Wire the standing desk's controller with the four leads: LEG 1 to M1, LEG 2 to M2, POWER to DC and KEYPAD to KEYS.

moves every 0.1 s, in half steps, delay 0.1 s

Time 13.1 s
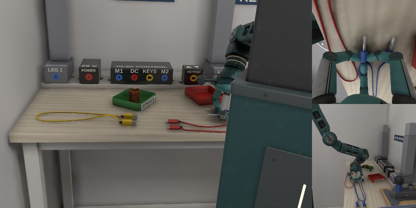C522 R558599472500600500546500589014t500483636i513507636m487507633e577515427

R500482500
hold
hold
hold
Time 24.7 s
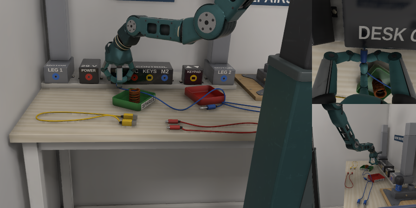C522 R472594524498597522593510464012t500485636i512507636m489507631e540528466

R493492544
R494494542
R493494538
R494492542
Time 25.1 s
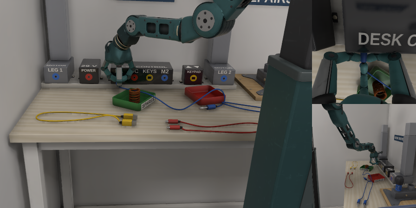C522 R471594526499597524592511462012t500485636i512507636m489506631e539527467

R493492546
R492492548
R498506508498500499500i475485475
R498506508
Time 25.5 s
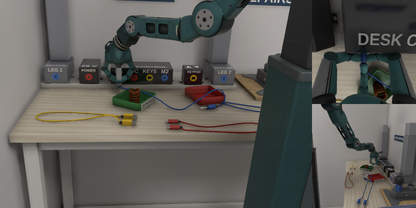C522 R471594526499596527591512461011t500485636i512507636m489506631e539528466

hold
hold
R499506510
hold
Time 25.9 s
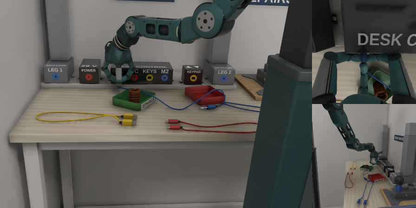C522 R471594526499597525591511461011t500485636i512507636m489506631e539528466

R499504512498498499500t500522483i473485473m520488484
R498504514500498500500m520488483
R497504518
R496504522502498501500
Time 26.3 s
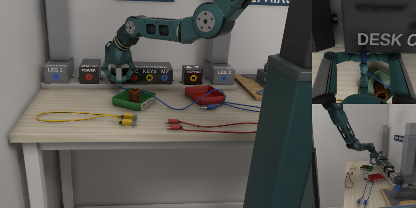C522 R471594526499597525591511461011t500485636i512507636m489506631e539528466

R496504526
R495502530502498499500
R494502534504498499500
R493502538
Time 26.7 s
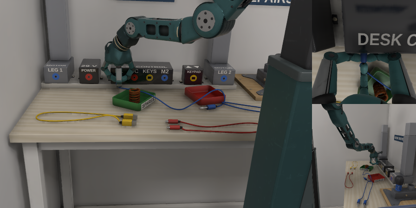C522 R471594526499596527591512462011t500485635i512507636m489506630e539528466

R492500541
R493500546
R492498550
R497506510500500500500 B500500500
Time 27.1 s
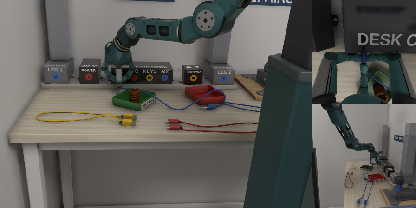C522 R471594526499596528591512461011t500485635i512507636m489506630e539527466

R497510512498500499500
hold
hold
hold
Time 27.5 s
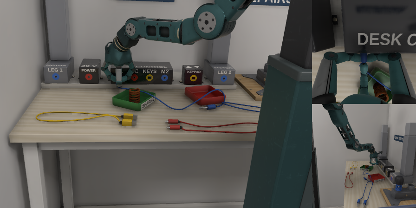C522 R471594526498596528591513461011t500485635i512507635m489506630e539528465

hold
R497508512
R497508510t500521484m520488485
Rt500516489i480488482m514492492
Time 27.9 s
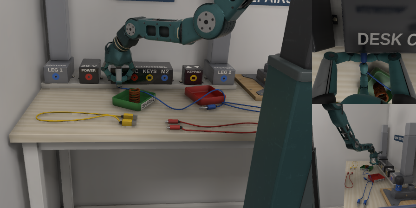C522 R471594526498596528591513461011t500485635i512507636m490506630e539528465

Rt500504497i494496494m503498501
Rt500495501i505503500m494504506
Rt500494501i506503501m492505506
Rt500495501i506504501m491505507
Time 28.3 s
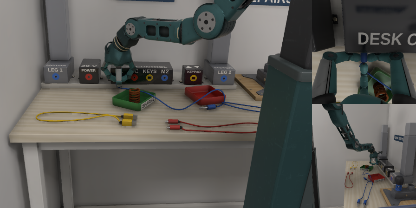C522 R471594526499596528591512461017t500481636i515508635m488507631e539528465

R499508510m491505508
R499508510i506503501m490506508
Rt500501500i506504502m489506509
Rt500501500i507504502m488507510
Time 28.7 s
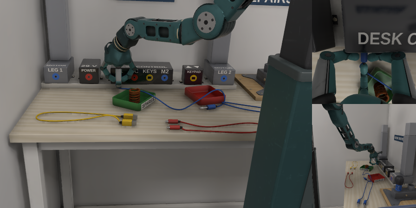C522 R471594526499596528591513461021t500479636i516509635m486508632e539528465

Rm487507510
Ri506503502m491505506
hold
Ri505503502m494504503
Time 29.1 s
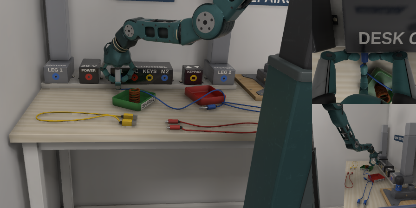C522 R471595526499596529591513460027t500479636i518510636m479512639e539528465

R502502509t500498500i507504502m493504502
R504488507
R512470503m495503501
R537462494492498500500m497502500
R568464482487498500500m503498498
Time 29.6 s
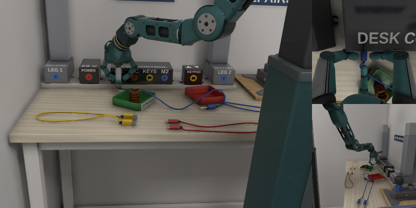C522 R473591526499596528591512460035t500478636i522513637m474515641e543531463

R595474468484500499500i501500500m506497497
R610480459484500499500i497498499m506497497
R615486457482502499500i496497499
R616490455482502499500
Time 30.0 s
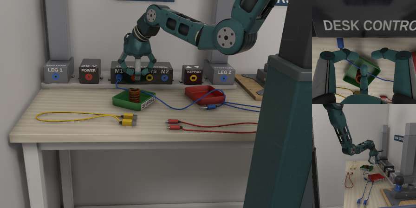C522 R494585519499599517591509459033t500477636i523513637m479512637e559539455

R616490455482502499500
R614490459482502499500
R601492463484502497500
R584494469488502497500
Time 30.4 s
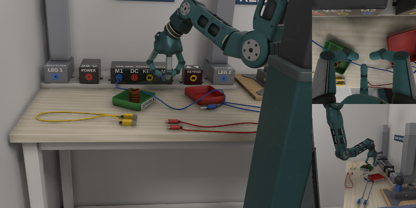C522 R518583509498600505590503457030t500477636i520512637m480512637e572542445

R561496476490502497500
R538498484492502498500
R517498492
hold
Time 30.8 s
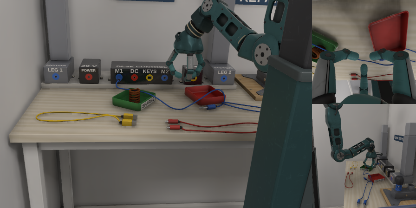C522 R530582505500600499590500456030t500477636i520512637m480512637e575543441

hold
hold
B497500495
B487500481
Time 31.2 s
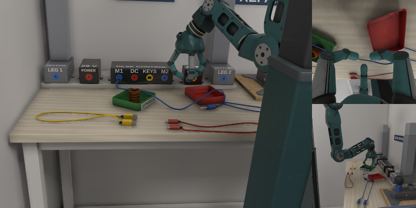C522 R530582504500600499589499455030t500477636i520512637m480512637e575543441

R502500499 B475501463
B467502449
R504496493 B464502445
B467501452
